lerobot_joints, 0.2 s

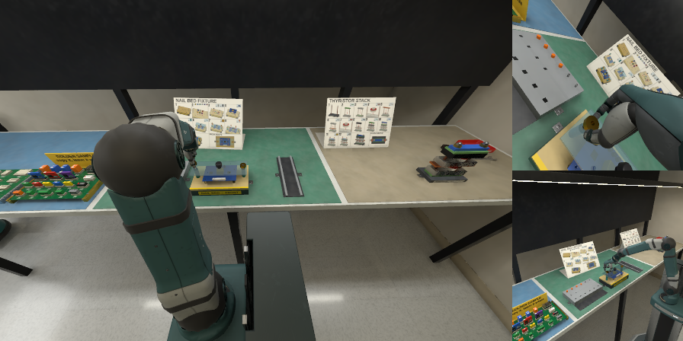R joints 76 10 111 22 0, 204 -511 146, 0 0 -100, 24 -97 0, 14, tips 15 26 124, 15 65 126, 7 45 63. Torso joints 609. Base. Head -92 43. Camera -62 90 648, -2 -73 -68, -100 3 0
{"j1.pos": 75.9, "j2.pos": 9.5, "j3.pos": 111.2, "j4.pos": 22.3, "j5.pos": 0.1, "grip.pos": 15, "thumb_x.pos": 15.2, "thumb_y.pos": 25.7, "thumb_z.pos": 124.3, "index_x.pos": 15.4, "index_y.pos": 64.7, "index_z.pos": 125.5, "middle_x.pos": 6.9, "middle_y.pos": 44.8, "middle_z.pos": 63.1, "t1.pos": 608.8, "forward.pos": 0.0, "left.pos": 0.0, "turn_left.pos": 0.0, "pan.pos": -91.6, "tilt.pos": 43.1}

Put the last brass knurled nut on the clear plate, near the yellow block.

{"j1.pos": 75.9, "j2.pos": 9.5, "j3.pos": 111.2, "j4.pos": 22.3, "j5.pos": 0.1, "grip.pos": 0, "thumb_x.pos": 15.3, "thumb_y.pos": 32.7, "thumb_z.pos": 123.0, "index_x.pos": 16.5, "index_y.pos": 58.0, "index_z.pos": 123.5, "middle_x.pos": 6.8, "middle_y.pos": 44.9, "middle_z.pos": 62.8, "t1.pos": 608.8, "forward.pos": 0.0, "left.pos": 0.0, "turn_left.pos": 0.0, "pan.pos": -91.6, "tilt.pos": 43.1}
